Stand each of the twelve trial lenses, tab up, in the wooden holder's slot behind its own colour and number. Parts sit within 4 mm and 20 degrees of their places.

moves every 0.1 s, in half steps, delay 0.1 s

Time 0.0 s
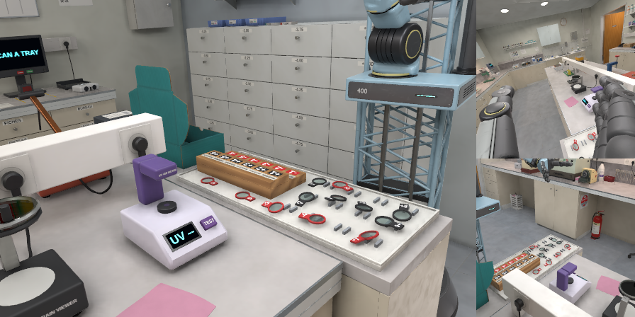C521 R591487424414507449452527584152t500408676i530590678m500590678r470590678e586428539

hold
Ri500503499r500503499
Ri500513494r500513494
Ri500521490r500520490
Ri500528482r500528482
Ri500521485r500522485
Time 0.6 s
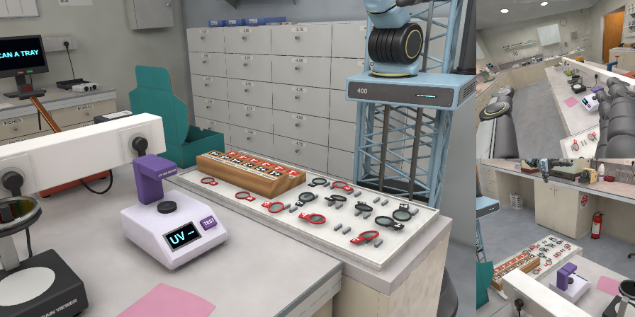C521 R591487424414507449452527584152t500408676i530606671m500590678r470605672e586428539

Ri500512490r500515489
Rr500508494
Ri500508494
Ri500507494
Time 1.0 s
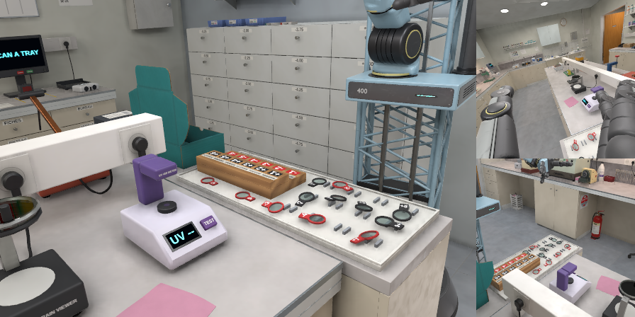C521 R591487424414507449452527584152t500407676i530619662m500590678r470624657e586428539

R494512501499494502500t500504500m500497500
R486532504497486503500t500507500m500493500
R477554507499476504500t500510500m500490500
R469572506501466508500t500511500m500489500
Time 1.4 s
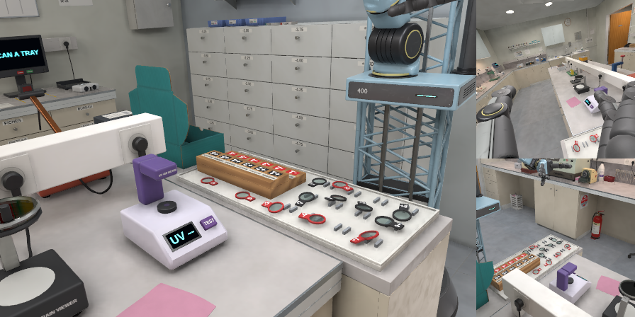C521 R589493424419505441444527579146t500414676i530625657m500583679r470624658e583428542

R467582506504460508500t500510499m500490499e443516536
R467584506509460508500t500508499m500489499
R466580504515460507500t500507499m500489499
R472576500522460505500t500506500m500489500
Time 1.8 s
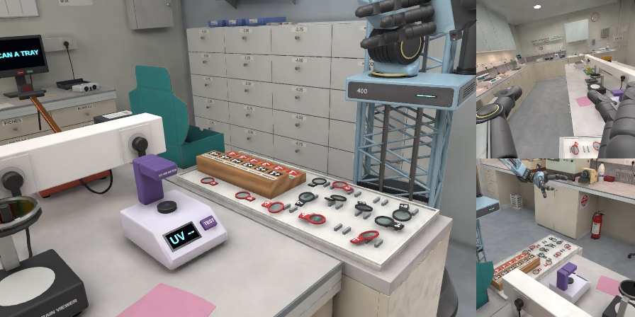C521 R583508425435504424426520564124t500424676i530625657m500571678r470624658e575431547

R473568499528460500500t500507500m500489500
R474558500534462499500t500507500m500489500
R479548501538464497500t500508500m500489500
R484540500539466496500t500509500m500494500e492488581
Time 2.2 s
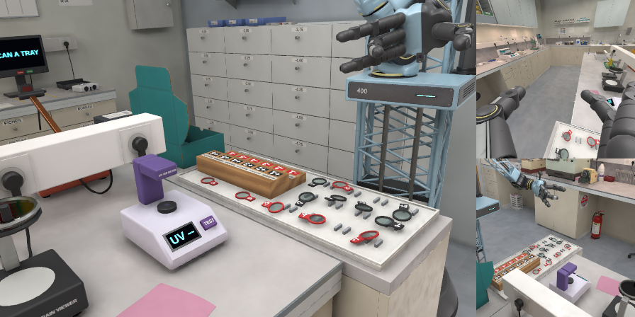C521 R578522425458520412411508544104t500431676i530625657m500558678r470624658e567432560

R486532502539468493500t500509500m500494500e503484569
R483528505539472493500t500509500m500496500
R488526506539474493500t500509500
R491526505538476492500t500505500m500499500
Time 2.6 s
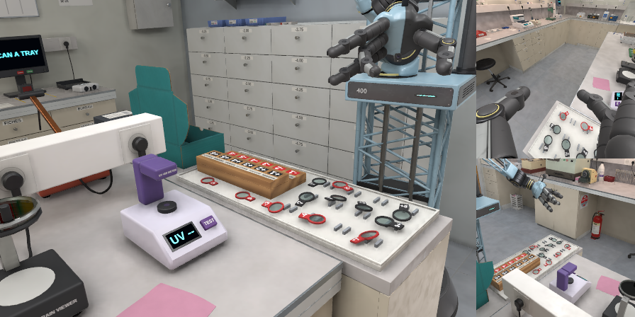C521 R575529425478545414403502526088t500440676i530625657m500551678r470624658e568428573

R485526509535480492500i500499501m500490500r500499500
R487524510532482495500t500498500i500500499m500499500r500501499
R494520511528486497500t500501500
R495516509524490496500t500505500i500501499
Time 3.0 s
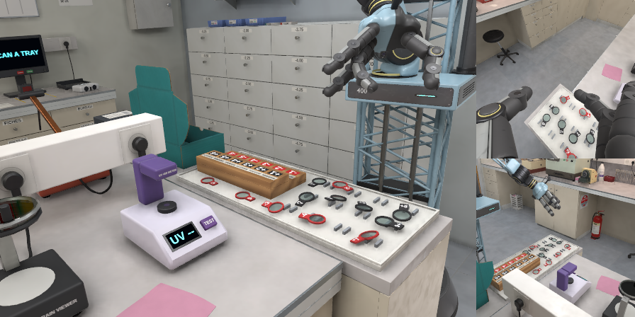C521 R573536428493567426401502511082t500443676i530622659m500548678r470622660e587418570

R493516512521492496500t500505500i500505496r500504496e570480464
R492518514521492499500i500505496r500503497e554488464
R490522515523492500500i500502498e542494467
R491528518523494500500r500504497e532498467
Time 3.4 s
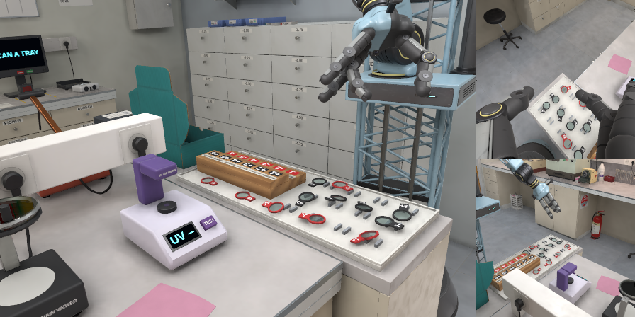C521 R572540430498576435400503506079t500447676i530626656m500549678r470622659e596416564

R487538526527494501500i500500499e522502464
R485550534532494505500r500502498e510506462
R482560542534498509500i500504496e500510462
R480570548534500512500i500503497e497512462
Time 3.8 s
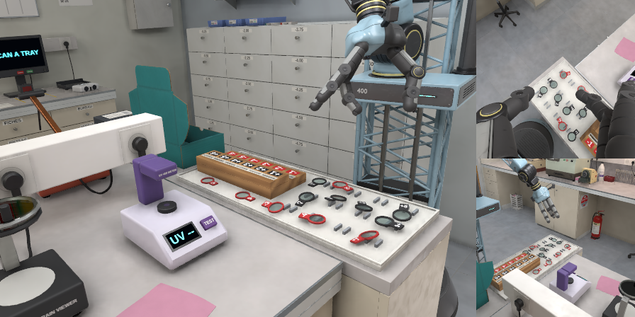C521 R569549437499587451400500502079t500447676i530621661m500550678r470625657e600416557

R480572553530504517500i500503497e500512462
R481574552525506520500i500503497e503510461
R484568549519506521500i500503497e509508463
R486560543515506520500i500503497e513508464
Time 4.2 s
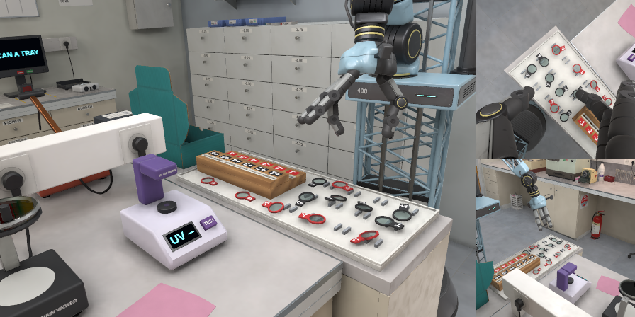C521 R564564448486594470401487504079t500447676i530620661m500550678r470625657e599419550

R491546534510506516500e518506468
R495530522506504512500i500503497e521504473
R500516513502502507500i500506494
hold
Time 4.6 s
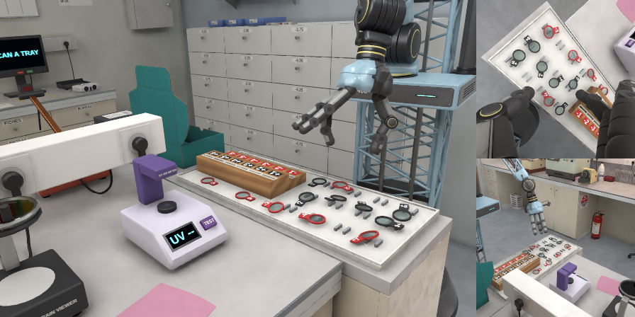C521 R561572455476594476403477507079t500447676i530618663m500550678r470625657e602420544

R499502502
hold
hold
hold
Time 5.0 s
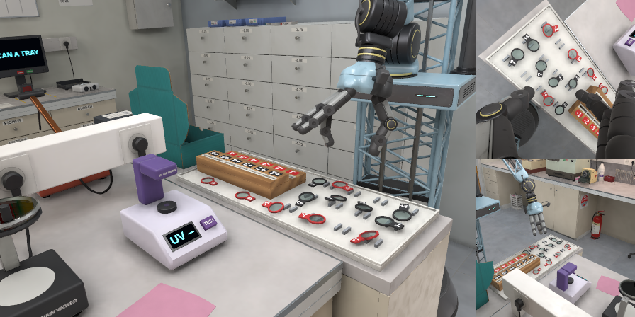C521 R561573455475594477403476507079t500447676i530619662m500550678r470625657e603420543

hold
R487496503506492502500t500503500m500496501
R473494504511478506500t500507500m500493501
R455496505518460509500t500510500m500490500
R445500505527444511500t500512500m500489500
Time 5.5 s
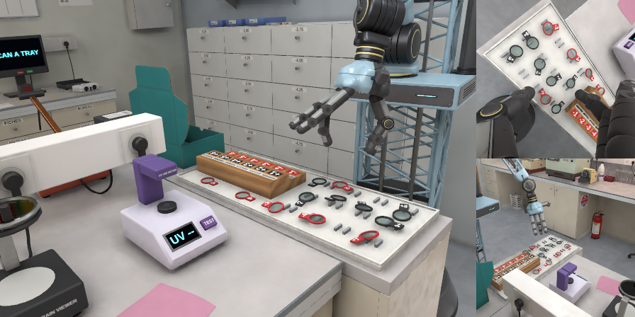C521 R559572455475594478403474499074t500449676i530619662m500547678r470625657e601421544

R439502505530436511500t500512500m500489500
R437504505528434510500t500505500m500495500
R437506508528434507500t500505500m500496500
R437508508526432506500t500503499m500496499
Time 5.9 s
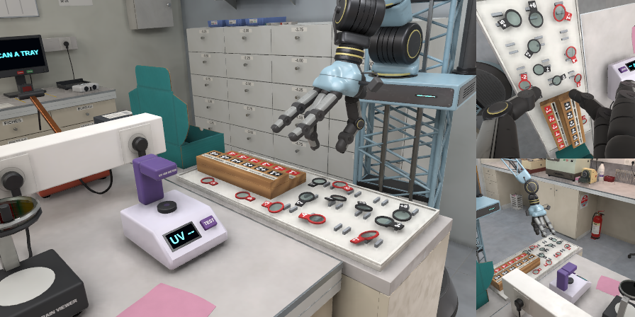C521 R547572457476596487416472453051t500461676i530619662m500535678r470625657e589425545

R435510507526432503500t500501500m500499500e426534512
R437510508524432502500t500502500m500498500e423538515
R437514508521432499500m500501500
R437516505519430495500
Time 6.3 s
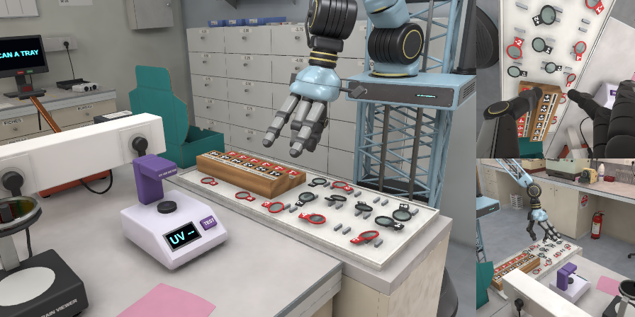C521 R534574459479598494450484415047t500463676i530619662m500533678r470625657e574432547

R437518505518430494500t500501500
R435522507516430493500
R437526508513430490500
R437530508509430489500
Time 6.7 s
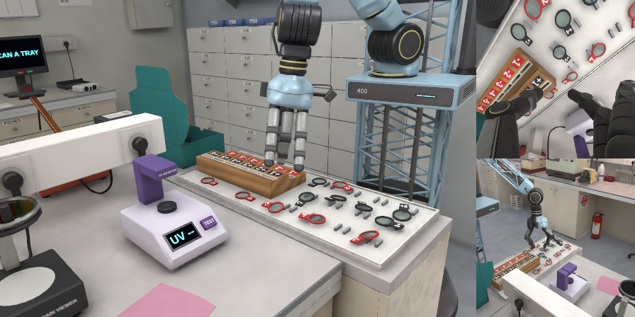C521 R520578461486599498498498400046t500464676i530619662m500534678r470625657e558442551

R436538510507432488500e417576530
R437546508504434488500e418584529
R444554506503442490500e428582519
R458560505501458493500
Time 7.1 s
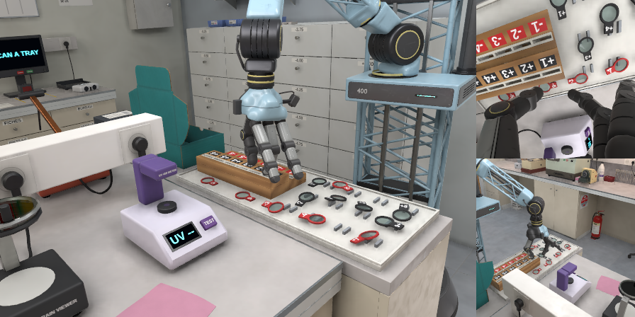C521 R507585463496600500546502411046t500464676i530619662m500534678r470625657e540457557

R473556502501476496500
R486546502
R494530501
R499514502499500502500
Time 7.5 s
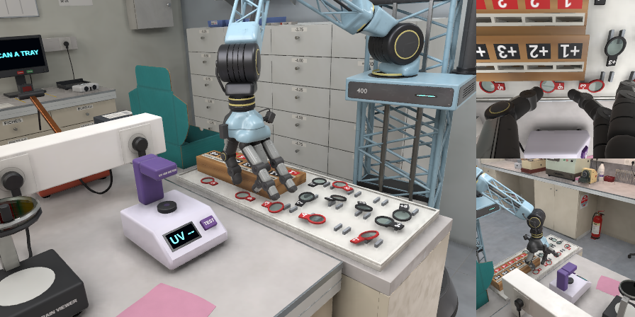C521 R501597463500600501563500423046t500464676i530619662m500534678r470625657e532469557

hold
hold
hold
hold
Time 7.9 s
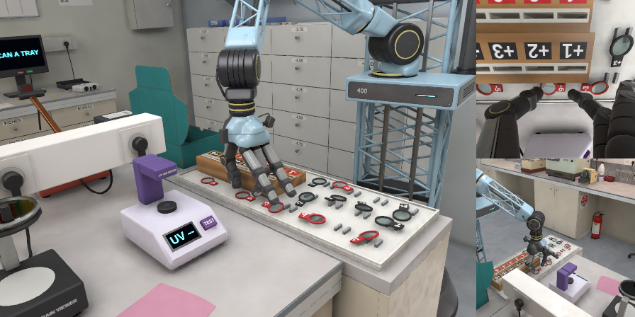C521 R501599464500600500563500423046t500464676i530619662m500534678r470625657e532470557

R501504508491498505500t500497500m500503500
R500508516482494509500
R502506517485494506500m500502500
R501506506t500499500
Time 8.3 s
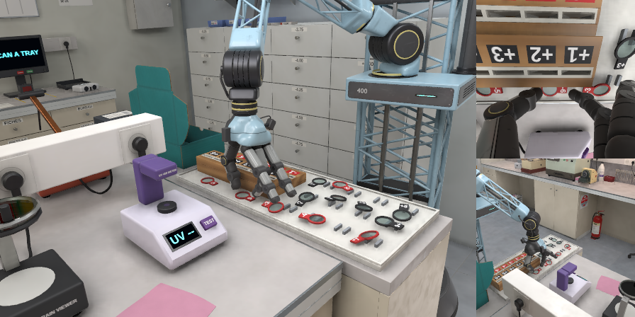C521 R500600466496600492566497425051t500462676i530619662m500536678r470625657e532467562

R500510497
R500510497
hold
R500502500
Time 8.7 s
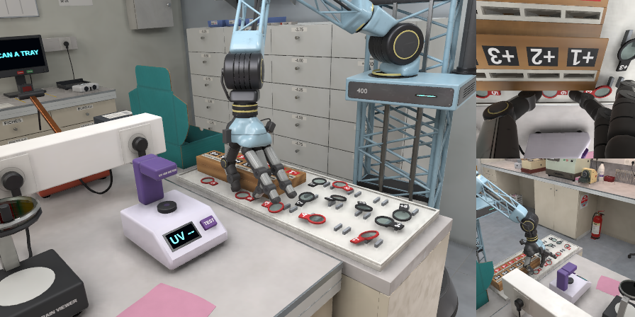C521 R500602465496600491566496425051t500462676i530619662m500536678r470625657e532468562

Rt500502500m500498500
Rt500505500m500495500
hold
Rt500505500m500495500
Rt500505500m500495500
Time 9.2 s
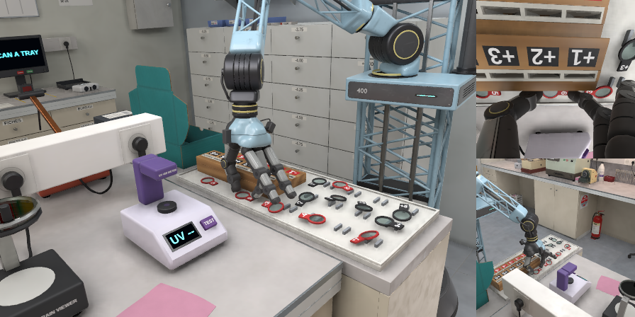C521 R500602466496600492566496425045t500464676i530619662m500533678r470625657e532468562

Rt500505500m500495500
Rt500505500m500495500
Rt500505500m500500501
Rt500505500m500501500
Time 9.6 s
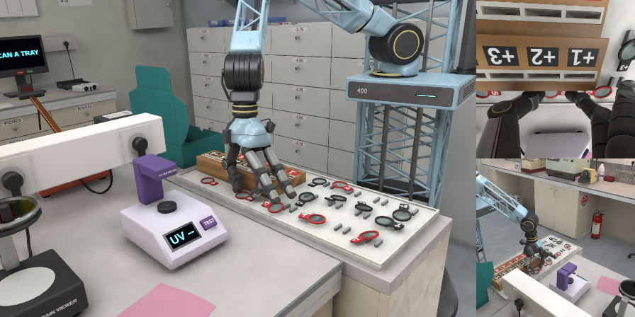C521 R500602465496600492566496425035t500469676i530619662m500528678r470625657e532468562

Rt500505500
Rt500505500
Rt500505500
Rt500502500
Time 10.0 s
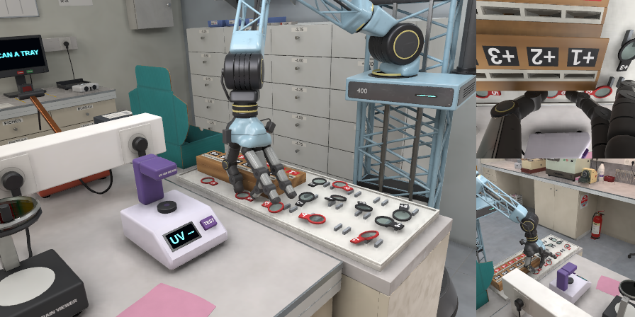C521 R500602465496600492566496425032t500473676i530619662m500529678r470625657e532468562

Rt500503499i500505496m500493498r500499501
Rt500506498i500502499m500487497r500493506
Rt500509496i500497503m500483495
Rt500509497i500492506m500487496r500493506
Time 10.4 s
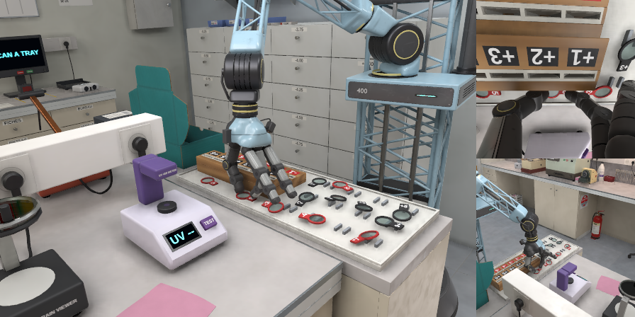C521 R500602465496600492566496425025t500476676i530621661m500525677r470623658e532468562

Rt500508498i500492506m500491498r500492506
Rt500506499i500492506m500495499r500492506
Rt500495503i500510491m500507505r500508493
Rt500497503i500512490m500505504
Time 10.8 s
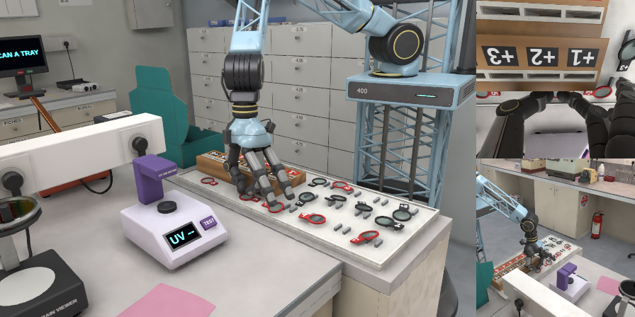C521 R500602465496600491566496425003t500485673i530612667m500511674r470614666e532468562

Rt500499503m500503504
Rm500498501
Rt500504501m500497501
Rt500505500m500496500
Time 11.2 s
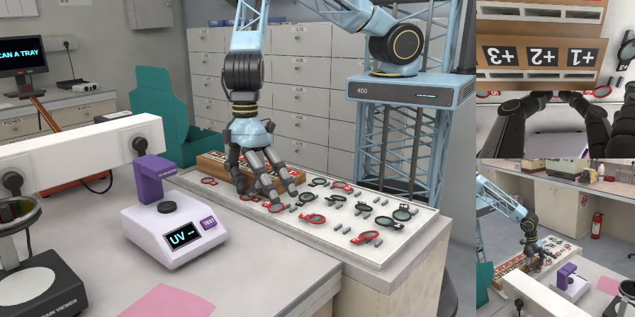C521 R500601465496600491566496425008t500483676i530624658m500515678r470624657e532468562

Rt500505500m500496500
Rt500503500m500495500
Rt500500499
Rm500496500
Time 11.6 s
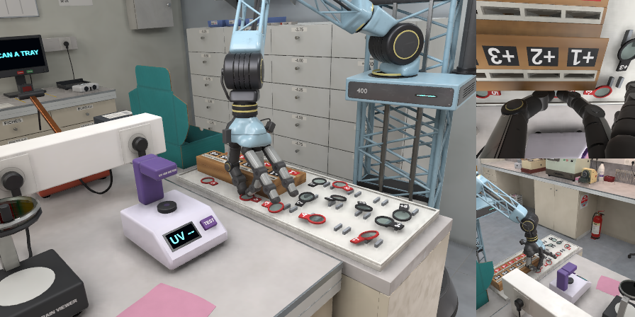C521 R500601465496600491566496425001t500487676i530624657m500511678r470624657e532468562

Rt500504498m500498499
Rt500508498i500496504m500494497r500496504
Rt500511496i500493506m500489494r500493506
R500500500t500511496m500489495
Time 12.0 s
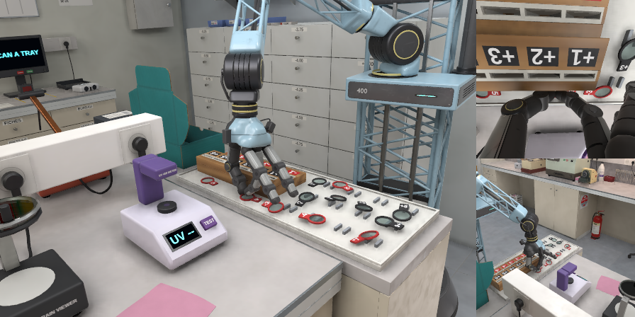C521 R500602465496600491566496425000t500488676i530623658m500508677r470623658e532468562

Rt500509496i500492506r500492506
R500498500i500492506m500489495r500492506
Ri500492506r500492506
Ri500492505r500492505
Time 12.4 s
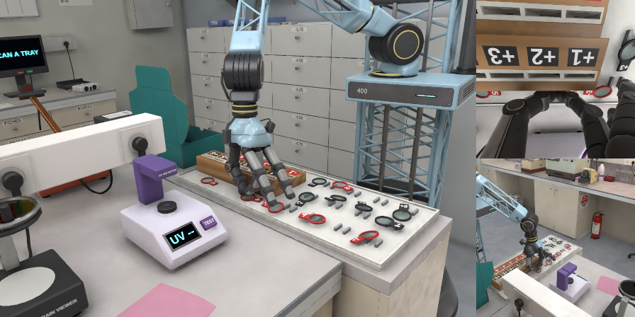C521 R500601465496600491566496425000t500489675i530614666m500508677r470614666e532468562

Ri500492505r500492505
Ri500492505r500492505
Ri500492505r500492505
Rt500504498i500497502m500493497r500497502
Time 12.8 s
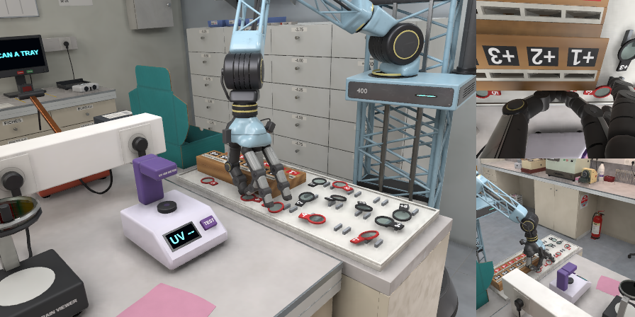C521 R500601465496600491566496425000t500490675i530603673m500508677r470603673e532468562

Rt500490500i500509494m500508500r500509494
Rt500481500i500519487m500524501r500515490
Rt500475501m500527502r500516489
Rt500478501i500514489m500522502r500515489
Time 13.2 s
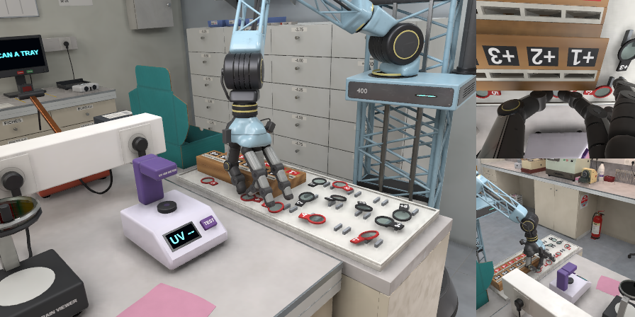C521 R500601465496600491566496425017t500480675i530614666m500520677r470612667e532468562

Ri500508493r500511491
Rm500505500
hold
Rr500501499
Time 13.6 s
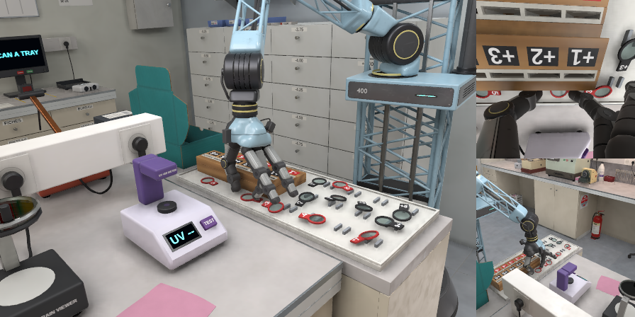C521 R500601465496600491566496425051t500462676i530624657m500536678r470625657e532468562

hold
R502496501
R502490501
R502488501
R500488500
R500492500
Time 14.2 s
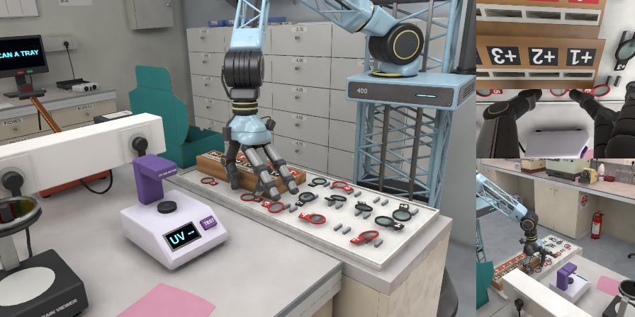C521 R501600466496600491566496425052t500461676i530624657m500537678r470625657e532466563

R500494500
hold
hold
hold
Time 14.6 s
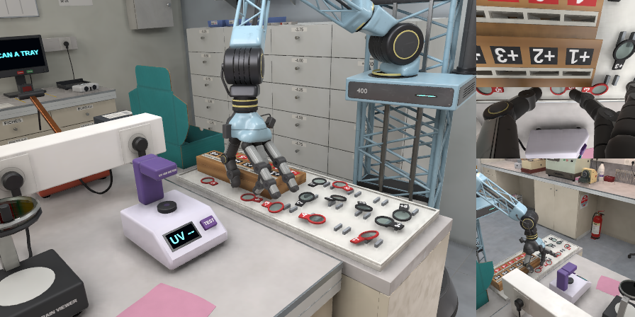C521 R501599466496600491566496425052t500461676i530624657m500537678r470625657e532466563

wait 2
R504490495503492500500t500503500m500497500
R510480490507482498500t500503499i500499501m500496499r500499501
R514484483511474496500t500507499i500495504m500491498r500495504
R515498481513470497500t500501500i500501500m500499500r500499500
